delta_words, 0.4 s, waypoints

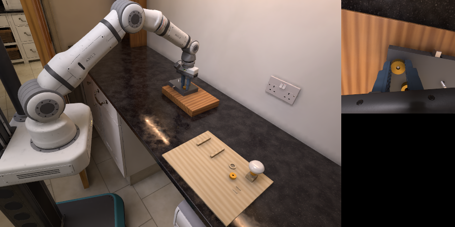R 117 542 977, 0 100 0, -78 0 63, 22. Base. Camera 631, 4 60 80, 100 -7 0

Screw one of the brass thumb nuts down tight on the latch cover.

R right 0 open 15 B500500500
